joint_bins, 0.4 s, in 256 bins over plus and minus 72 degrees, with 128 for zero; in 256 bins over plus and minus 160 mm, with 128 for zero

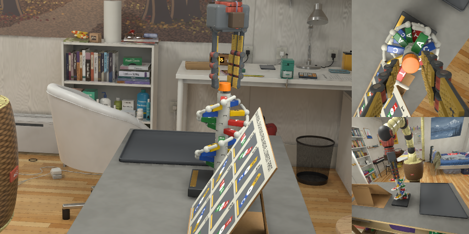R joints 2 27 24 61 0 67 57, 738 -26 283, 0 0 -100, 86 51 0, 38. Torso joints 289. Camera 696 -1428 527, -5 97 -24, 100 6 3

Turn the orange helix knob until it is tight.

128 128 128 128 128 128 45 74 128
